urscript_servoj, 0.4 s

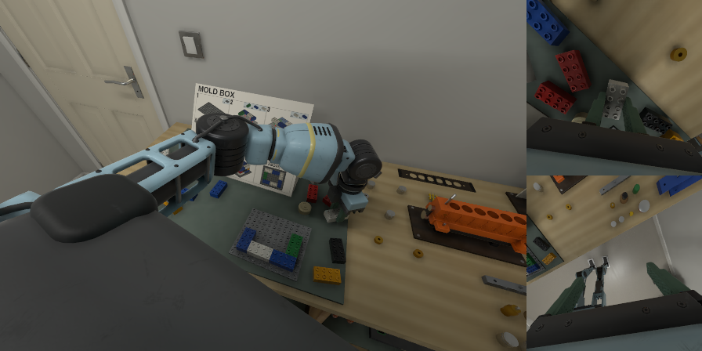R joints 129 68 -87 119 -70 106 -126, 369 -331 331, 0 0 -100, 0 -100 0, 110. L joints 96 12 -97 68 84 -78 -168, 550 56 48, 1 1 -100, -71 -71 -1, 30. Torso joints 481. Base. Head 33 45. Camera 129 44 565, 59 38 -71, 54 -84 0
servoj([2.2450, 1.1886, -1.5174, 2.0744, -1.2301, 1.8572, -2.2024]) # right
rq_move(0) # right
servoj([1.6764, 0.2056, -1.6878, 1.1806, 1.4581, -1.3658, -2.9274]) # left
rq_move(185) # left
set_torso([0.481])
set_base([0.000, 0.000, 0.0000])
set_head([0.5761, 0.7869])

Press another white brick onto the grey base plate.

servoj([2.2452, 1.1895, -1.5172, 2.0746, -1.2301, 1.8573, -2.2029]) # right
servoj([1.7312, 0.4477, -1.6877, 1.5402, 1.4589, -1.4033, -2.5287]) # left
rq_move(255) # left
set_base([0.000, 0.000, -0.0003])
